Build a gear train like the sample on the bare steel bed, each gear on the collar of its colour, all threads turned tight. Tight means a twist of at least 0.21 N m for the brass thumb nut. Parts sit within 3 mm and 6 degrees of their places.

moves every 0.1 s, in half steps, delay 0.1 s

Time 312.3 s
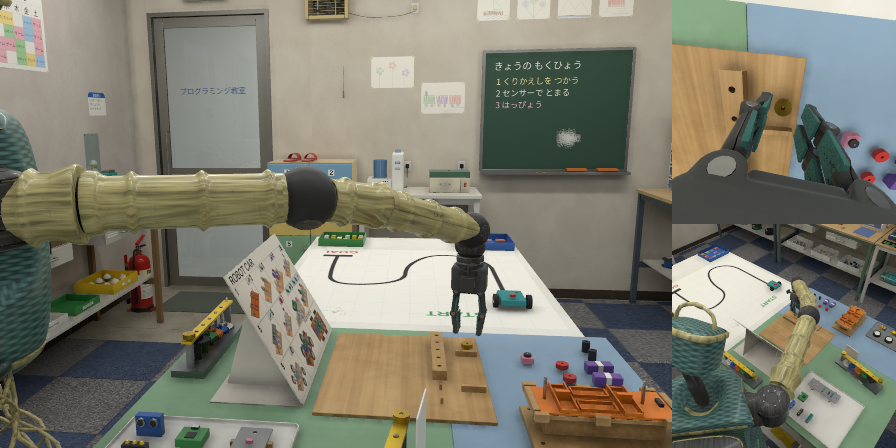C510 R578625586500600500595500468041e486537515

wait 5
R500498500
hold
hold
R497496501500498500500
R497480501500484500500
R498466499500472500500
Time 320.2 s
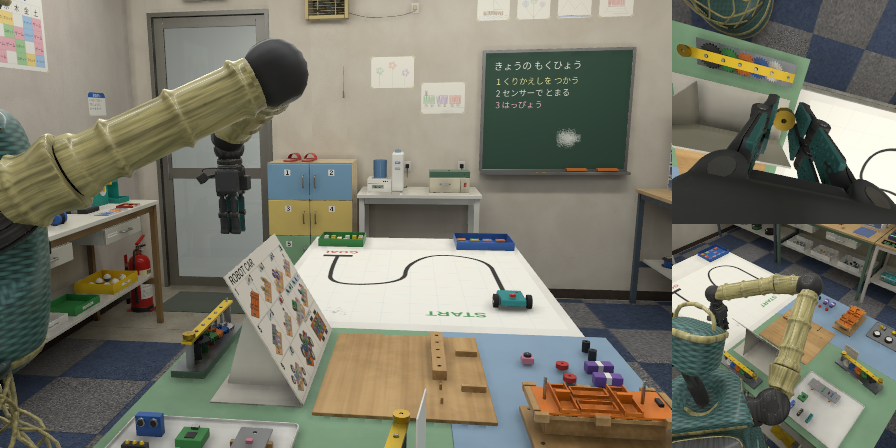C510 R430572620501600499514500599024e474484514

R479592506e507542533
R489586502e506538528
R496578499500500500500e507538522
R500568500e507536519
R500558500e504528515
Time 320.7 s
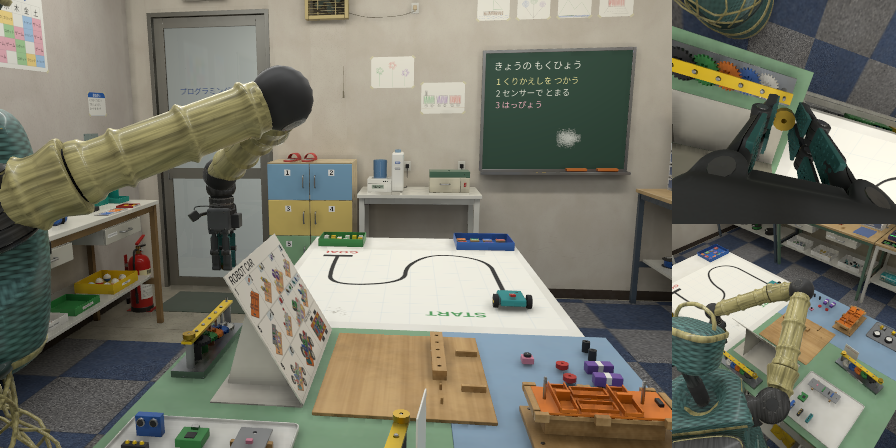C510 R425598622500600500512500599024e476496524

R498550499e503524514
R498540499e503520509
R500532500e503520509
R500524500
R500514500
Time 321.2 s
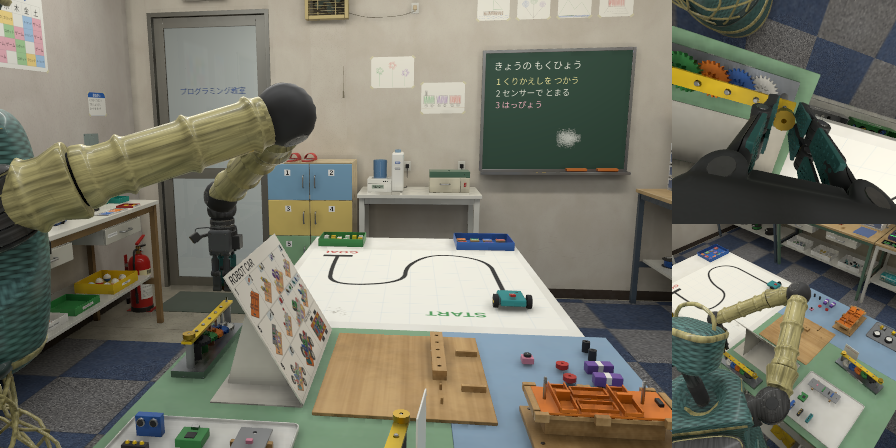C510 R425610622500600500512500599024e477502527

R498506499
hold
R500500500
hold
hold
hold
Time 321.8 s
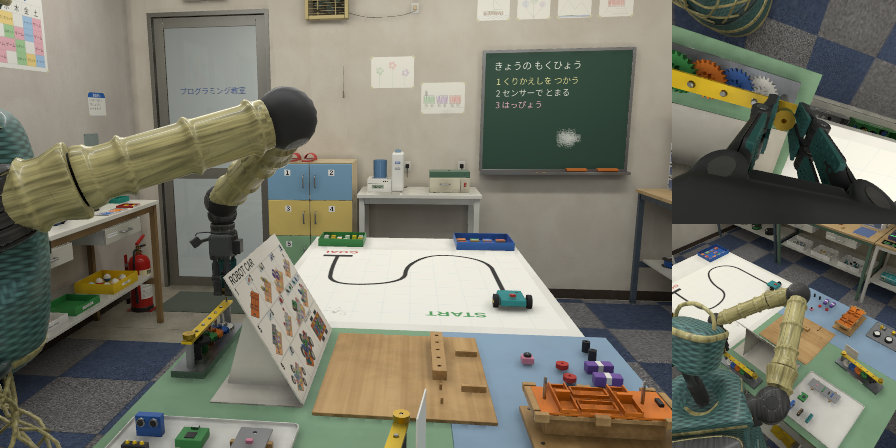C510 R425611622500600500512500599024e477502527

R499502502
R501506503
R501508503
R500510500
R498510499
R499510502
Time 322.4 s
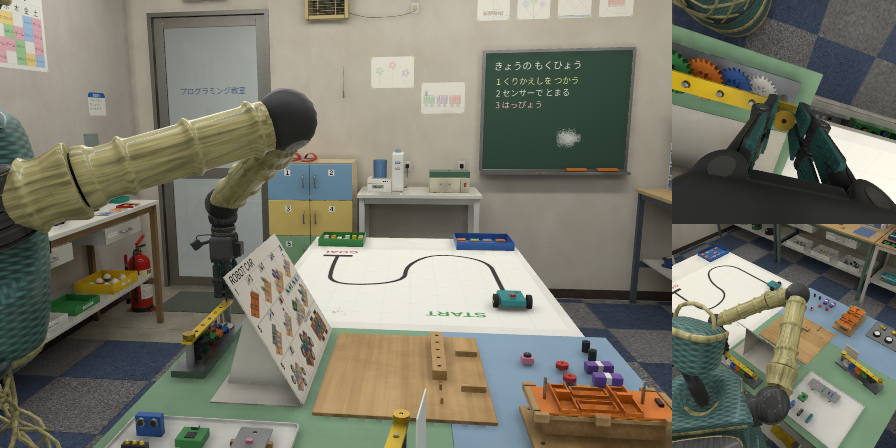C510 R425614622500600500512500599024e477503528

R499510502
R500510500
R500506500
hold
R499500502
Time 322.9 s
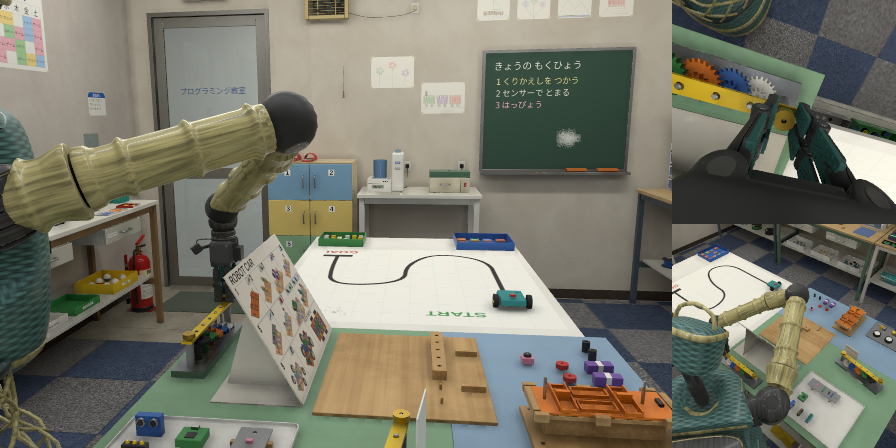C510 R425616622500600500512500599024e477504528

hold
hold
R499500502500544500500e499500502
R500500500500588500500
R500500500500604500500e492482504
R500500500500606500500e493488507
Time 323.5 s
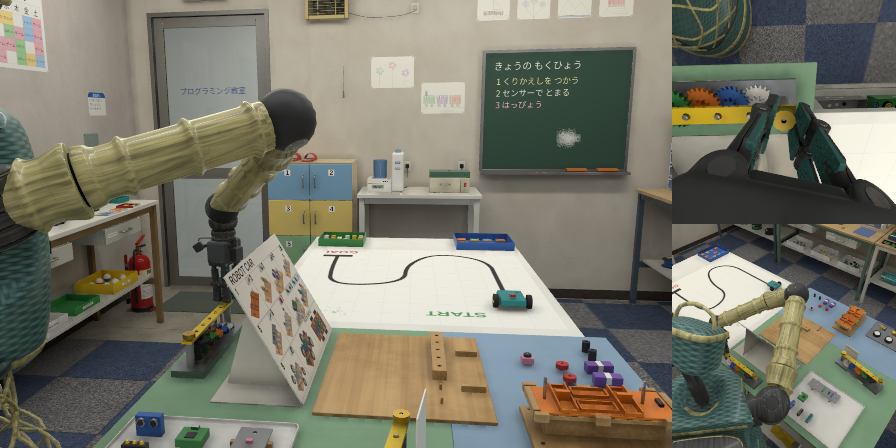C510 R425616622500600500559500581024e476502529

R499500502500606500500e493486507
R499500502500604500500e489480509
R500500500500604500500e490482508
R500500500500606500500e490480508
R500500500500606500500e488478511
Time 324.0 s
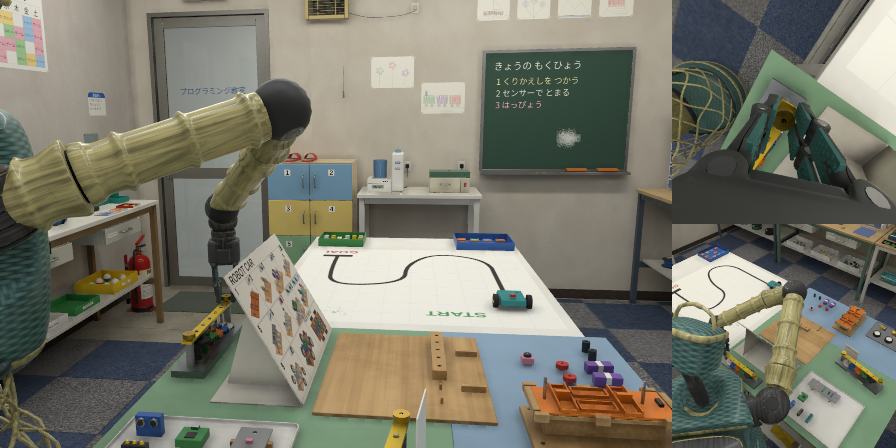C510 R425616622500600500600500495024e474497531

R500500500498606499500e488480511
R500500500498604499500
R500500500500604500500e483472511
R500500500500606500500e483474511
R500500500500606500500e482474512
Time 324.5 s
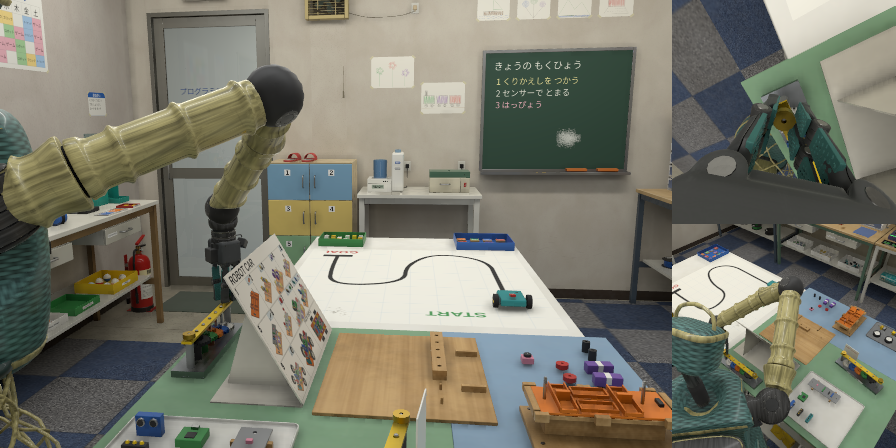C510 R425616622500600500550500414024e470490534

R500500500500606500500e481472514
R500500500500606500500
R500500500500604500500e476468518
R500500500500604500500
R500500500500596500513e446440534
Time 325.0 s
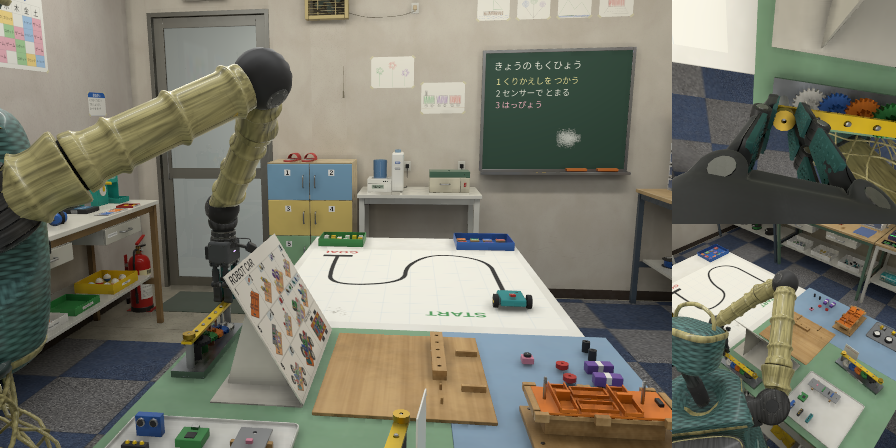C510 R425616622500600500456500410024e463481538

R500500500498558499500
hold
R503498499500502500500
hold
hold
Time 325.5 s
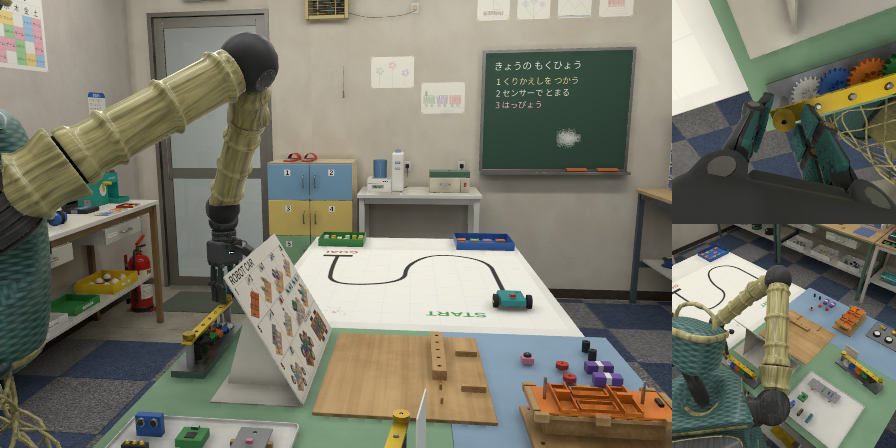C510 R425616622500600500434500425037e458476541

hold
hold
R500500500
hold
hold
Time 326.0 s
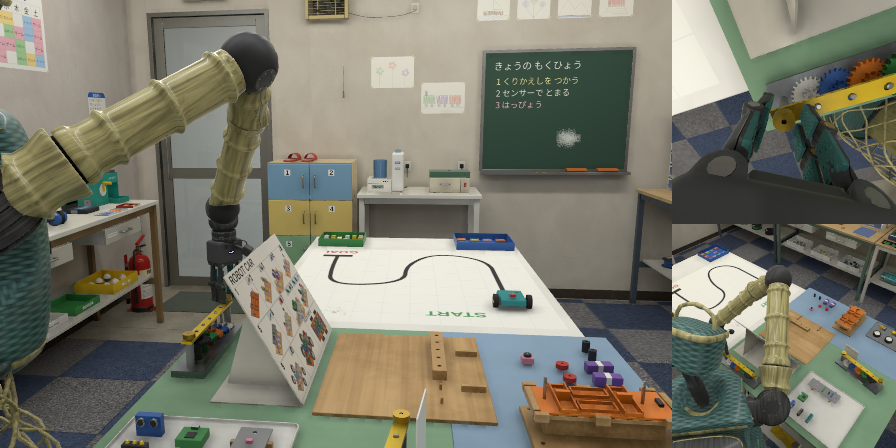C510 R425616622500600500434500425037e458476542

hold
hold
R499500502500454500500
R499500502500408500500e530532484
R500502500500392500500e537542477
R500502500500392500500e533540479
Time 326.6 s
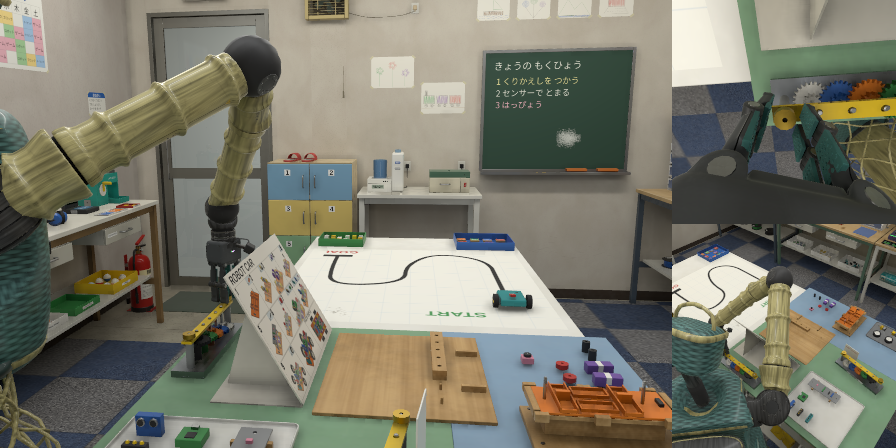C510 R425616622500600500463500407037e461479540

R497500501500394500500
R497498501500394500500e525532483
R497500501500396500500
R501500498500396500500e523532484
R500500500500396500500
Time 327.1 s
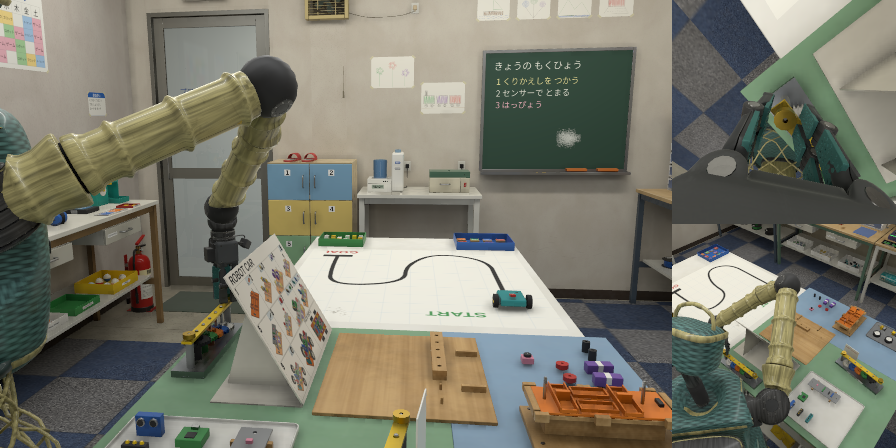C510 R425616622500600500558500419037e468488535

R498500499500396500500e517526485
R497498501500396500500e516528487
R498500499500396500500
R502500501500396500500e514522490
R500500500500396500500
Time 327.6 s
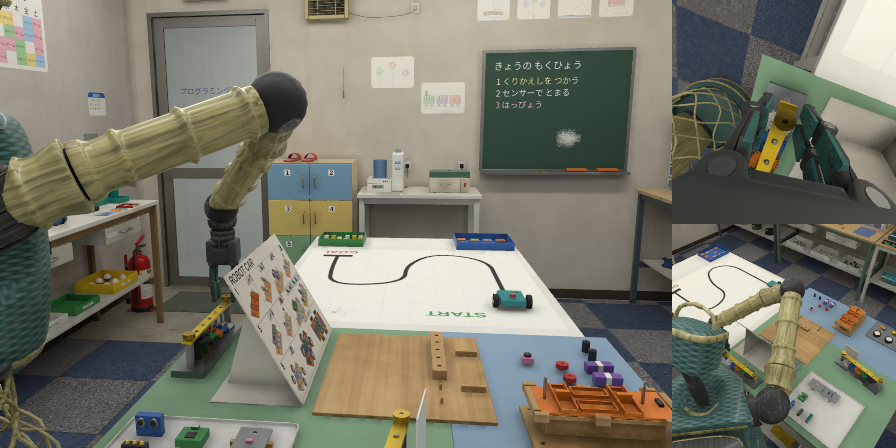C510 R425616622500600500600500503037e472495532

R498500499500396500500e511522491
R500500500500396500500e511524491
R500500500500396500500e510522492
R499498502500396500500e509518494
R498498499500396500500
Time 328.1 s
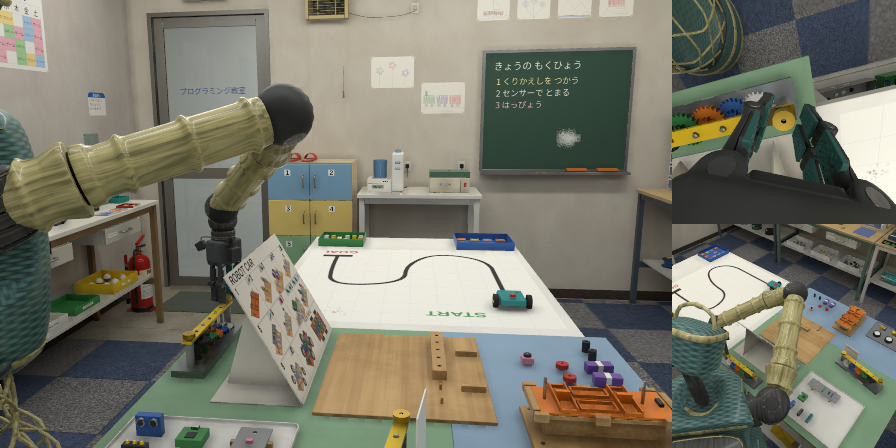C510 R425616622500600500544500590037e476502529

R500498500500396500500e506516494
R499500502500396500500
R500502500500396500500e508520496
R500498500500396500500
R498498499500396500500e506516494
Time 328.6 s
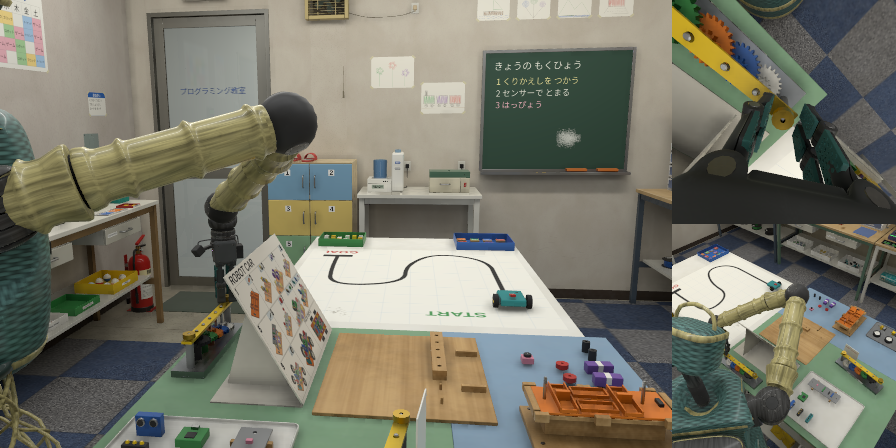C510 R425616622500600500450500587037e478506528

R498500499500398500500
R500502500500398500500e506516494
R501498503500396500500e506516494
R500498500500396500500
R498498499500398500500e503508495
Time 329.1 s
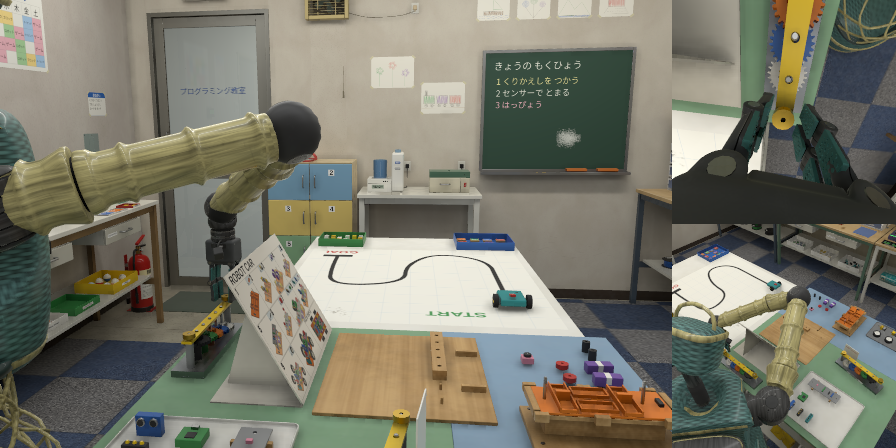C510 R425615622500600500400500507037e479509527

R497500501500432500500
R500502500500472500500
R500500500
R500498500500500500463
hold
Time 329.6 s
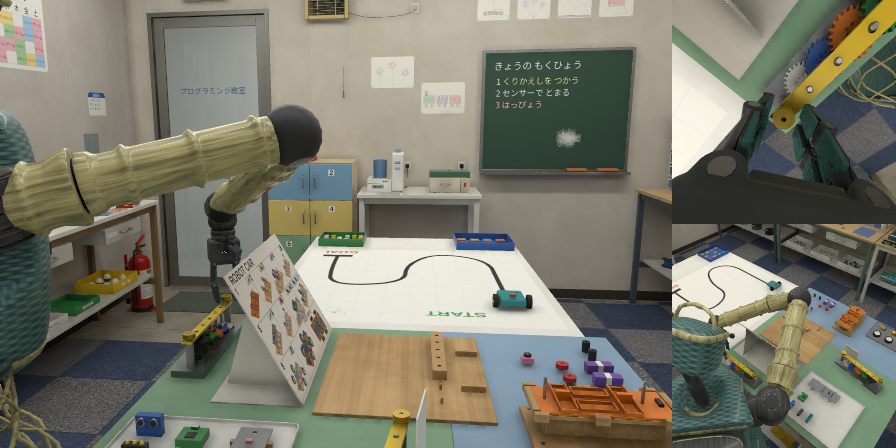C510 R425615622501600500406501467037e479510526

R500500500
hold
hold
hold
R497500501499544502500e499502504
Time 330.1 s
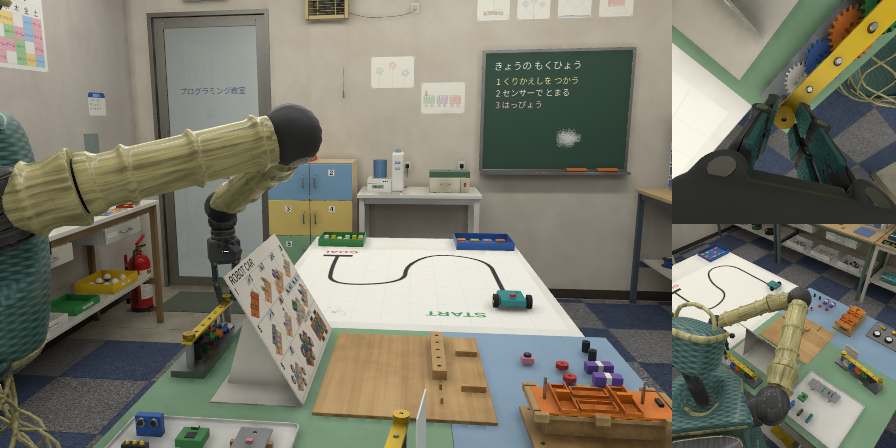C510 R425615622501600500406501467024e479510526

R497502501499588502500e499494502
R497500501500604500500e496492507
R497500501500604500500
R497500501500604500500e495488504
R497500501500606500500e495490504
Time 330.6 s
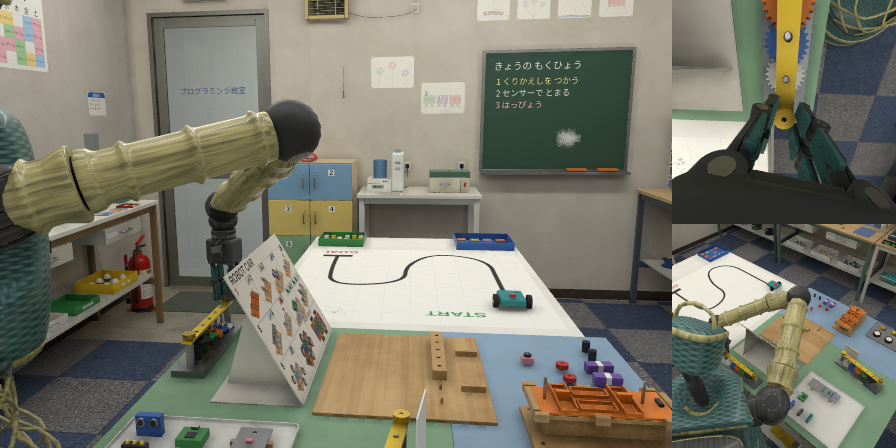C510 R425615622500600500416500554024e478507527

R497500501500606500500e495488504
R497500501500604500500e494484506
R497500501500604500500e494486506
R497500501500604500500e493486507
R497500501500604500500e493486507
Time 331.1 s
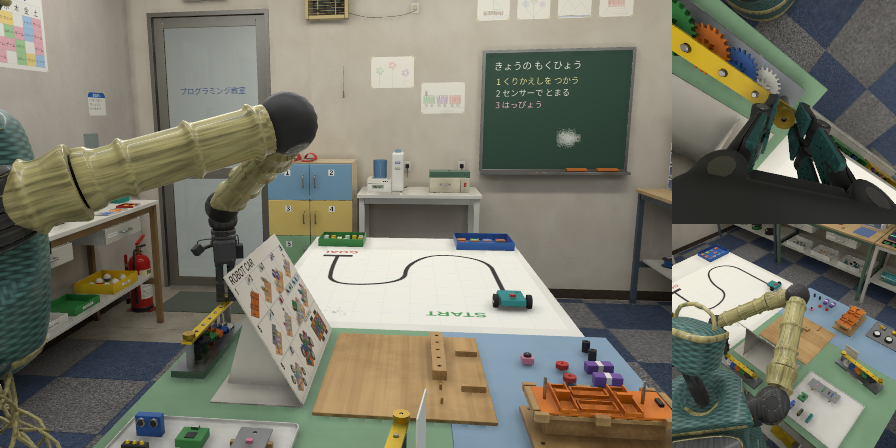C510 R425615622500600500488500599024e477504528

R497500501500604500500
R497500501500606500500e492482509
R497500501500606500500e492486509
R497500501500604500500e492486509
R497500501500604500500
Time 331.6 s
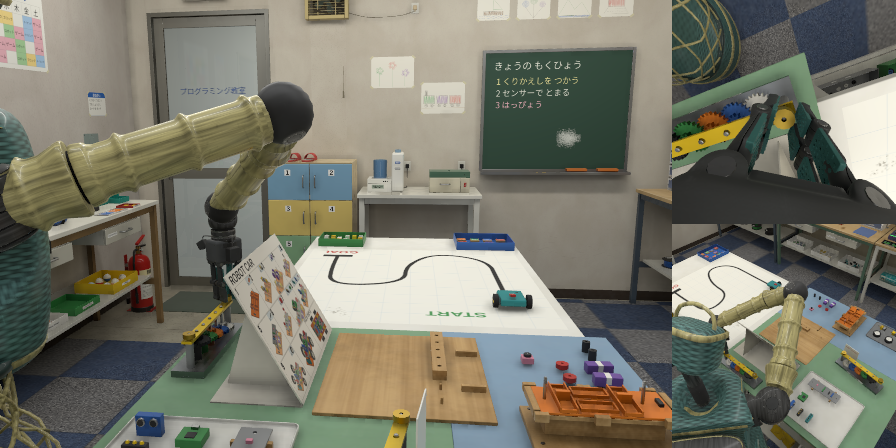C510 R425615622500600500576500565024e475500530

R497500501500604500500e489480509
R497500501500604500500
R497500501500604500500e486476510
R497500501500604500500e488482511
R497500501500604500500
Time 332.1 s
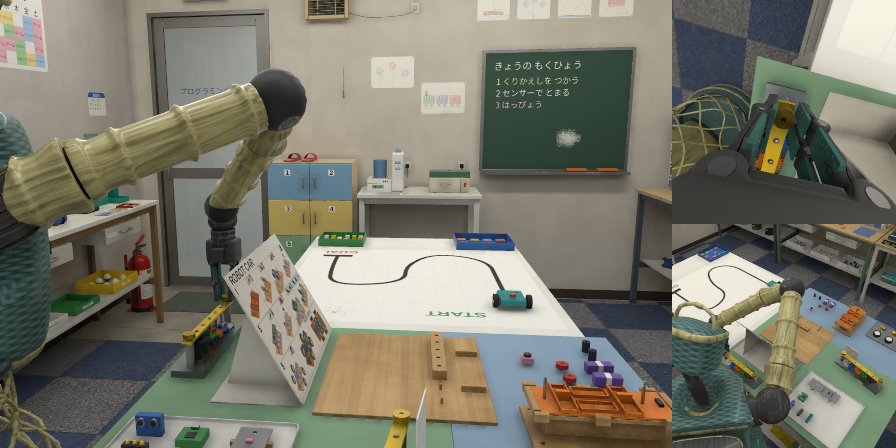C510 R425615622501600500597499474024e472494532

R497500501500604500500e484476513
R497500501500604500500
R499500502500604500500e479470513
R499500502500604500500
R499500502500604500500e477468516
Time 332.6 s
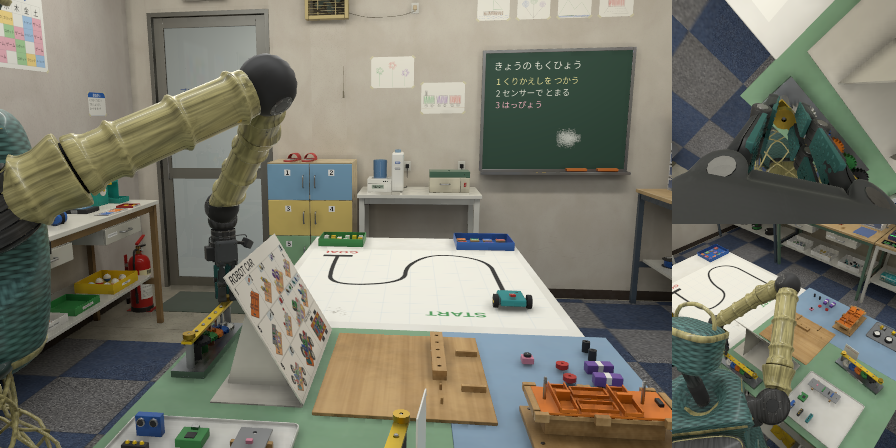C510 R425616622500600500532500405024e467487535

R499500502500604500500e477470516
R499500502500604500500e472466517
R499500502500604500500e467464521
R499500502500596500513e467464521
R499500502500560500500
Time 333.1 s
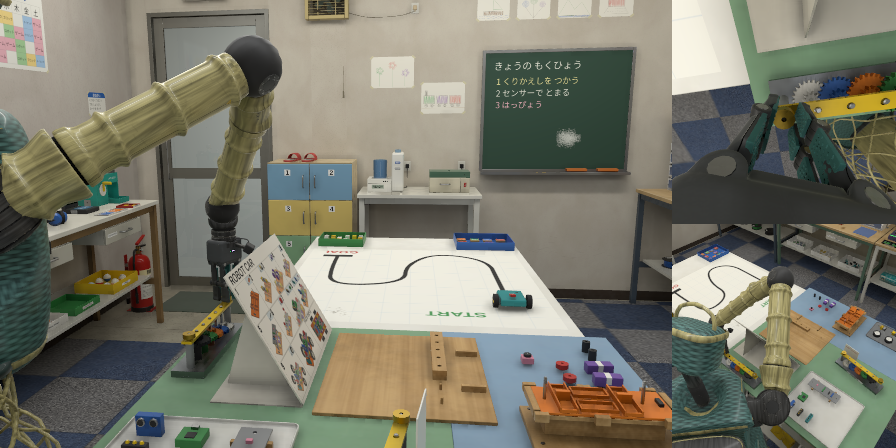C510 R425616622500600500440500420024e460478540

R500500500501522498500
hold
hold
hold
R500500500500454500500e523524487
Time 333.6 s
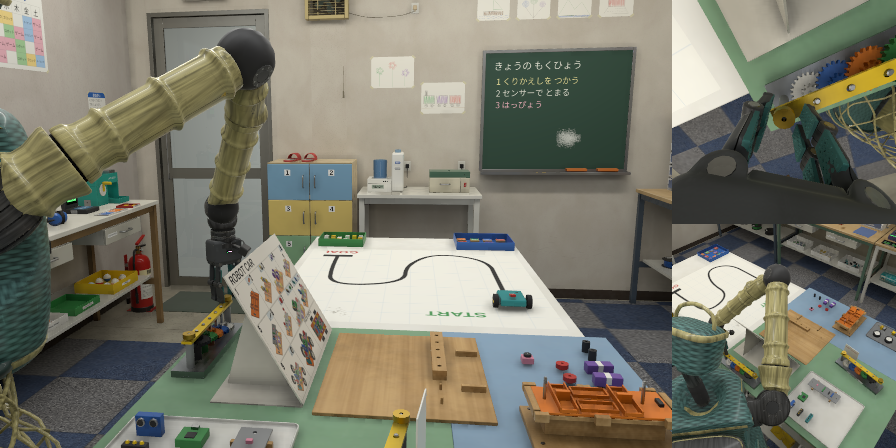C510 R425616622500600500427500432037e456474542

R498500499500408500500e538540475
R501500498500392500500e537542477
R500500500500394500500e532538481
R499498502500396500500e528536483
R498500499500396500500e525536483
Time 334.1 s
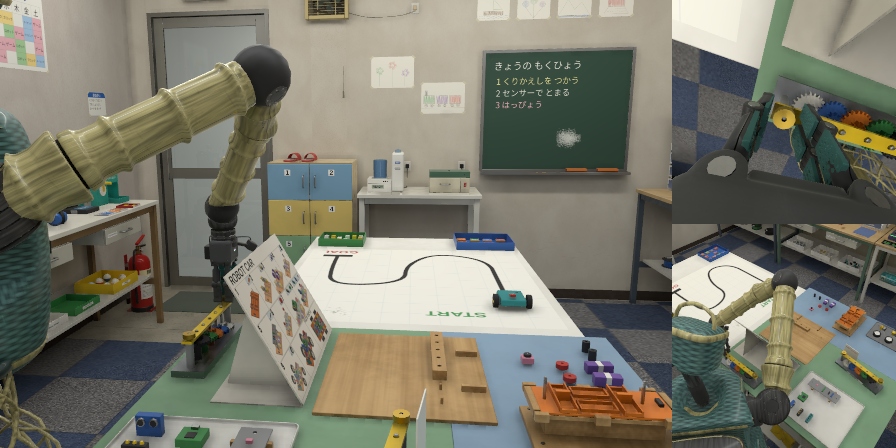C510 R424616622500600500511500401037e466484536

R501500498500396500500e523534484
R500502500500394500500e521532487
R499500502500394500500e518528488
R498500499500396500500e517528489
R500500500500396500500e515524488
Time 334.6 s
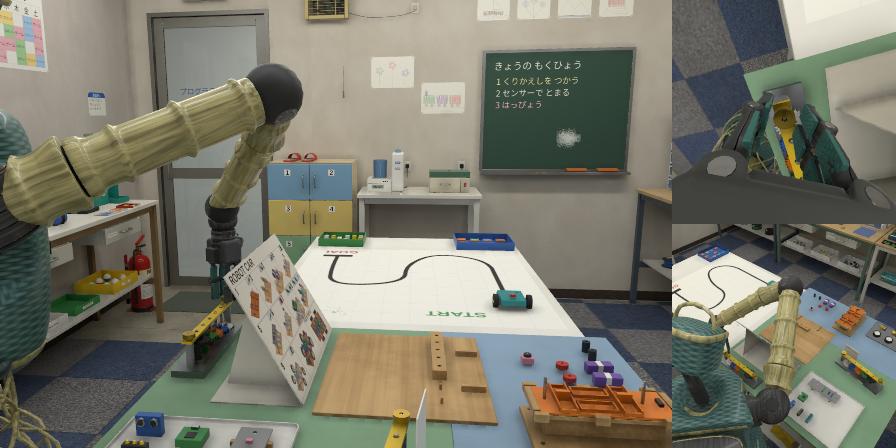C510 R425616622500600500589500455037e471492532

R500500500500396500500e514526490
R499500502500394500500
R500500500500394500500e513522492
R499500502500396500500e513524492
R500502500500396500500e510520492
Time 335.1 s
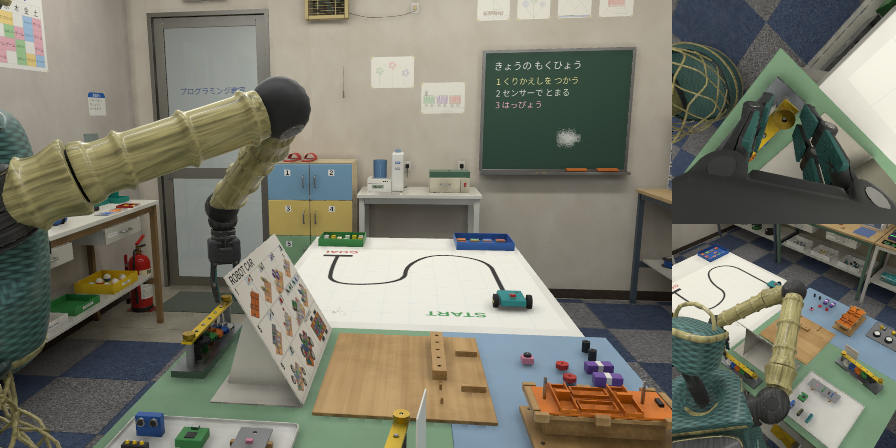C510 R425616622500600500591500541037e474497531

R500500500500394500500e510520492
R498500499500394500500
R498500499500396500500e509520494
R499500502502396501500
R500500500502396501500e507518493
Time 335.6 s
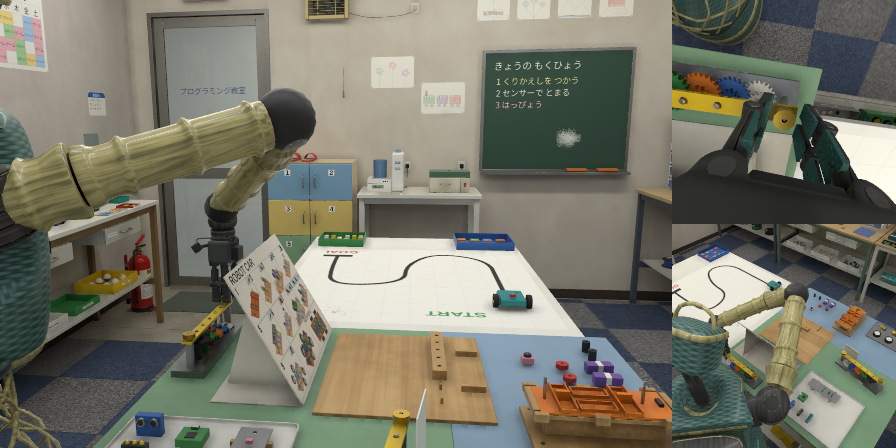C510 R425616622500600500517500599037e476503529

R500500500500396500500e506516494
R500500500500398500500e505516496
R499498502500400500500e506514494
R498500499500400500500
R498500499500400500500e505512496
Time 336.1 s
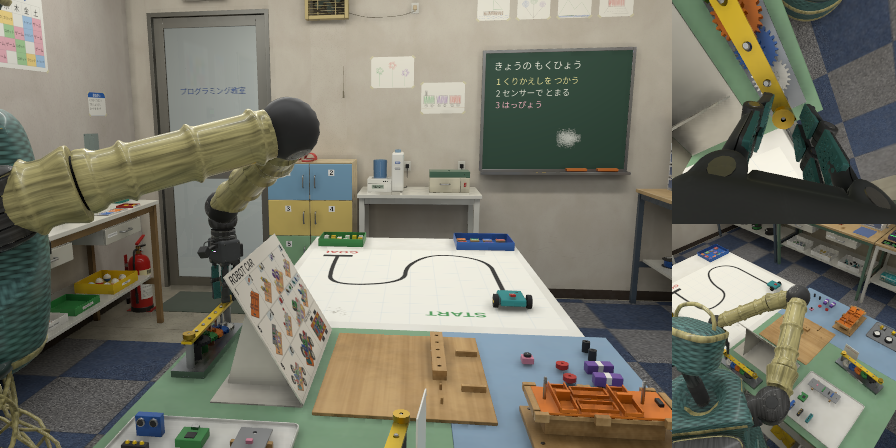C510 R425616622500600500428500570037e478507527

R500500500500400500500
R500500500500400500500e505516496
R499500502500400500500
R500500500500416500500e504508493
R500500500500454500500
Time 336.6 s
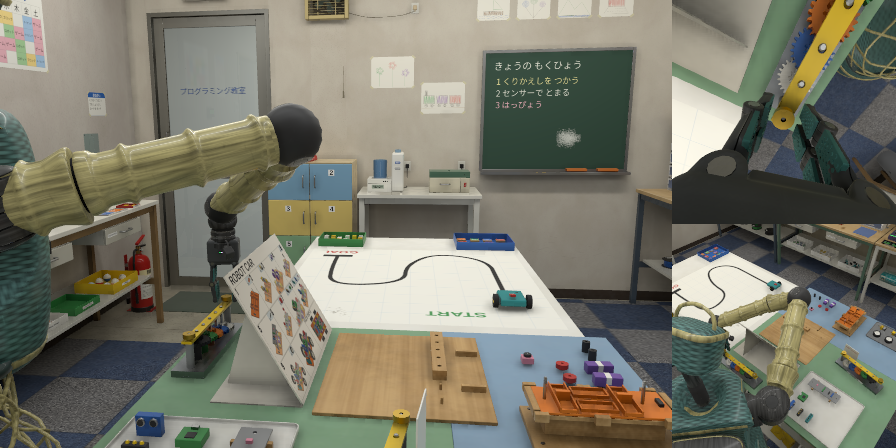C510 R425616622500600500402500478037e479510526

hold
hold
R497500501500500500463
hold
hold
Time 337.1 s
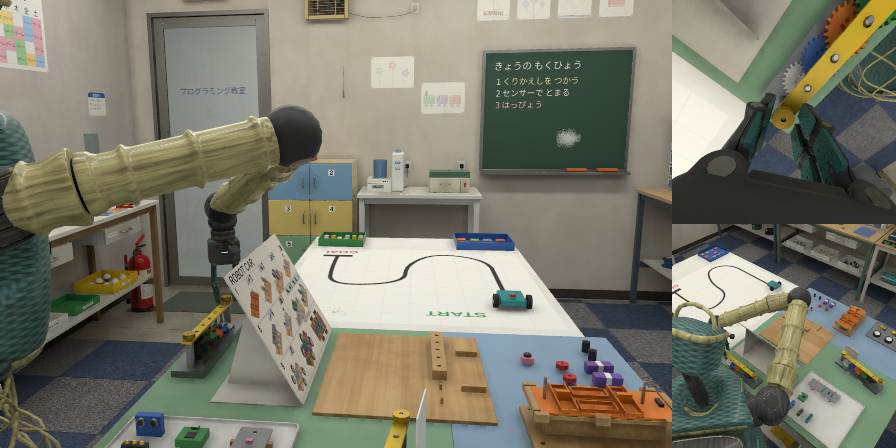C510 R425616622500600500404500472024e479511526

R498500499
hold
hold
R498500499500544500500e500498500
R500500500500588500500
R500500500500604500500e497488501
